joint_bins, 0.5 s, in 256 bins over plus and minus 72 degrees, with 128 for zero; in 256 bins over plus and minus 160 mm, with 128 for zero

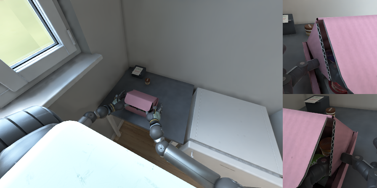R joints 24 11 -86 86 39 -33 120, 518 150 94, 80 45 -39, 49 -87 0, 2, tips 0 5 142, 23 77 145, 0 24 145, -23 77 145. L joints -24 26 9 97 -25 8 109, 514 326 94, 89 -36 -28, -38 -93 -1, 2, tips 0 -4 142, 23 -78 145, 0 -24 145, -23 -82 144. Torso joints 914. Base. Head 26 52. Camera 119 35 783, 55 27 -79, 44 -90 0

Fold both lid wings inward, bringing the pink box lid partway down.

123 132 124 137 137 128 121 15 128 122 130 128 128 128 128 135 129 128 128 128 128 128 128 128 128 128 128 0 128 127 127 128 128 128 128 128 128 128 128 128 128 128 128 128 128 128
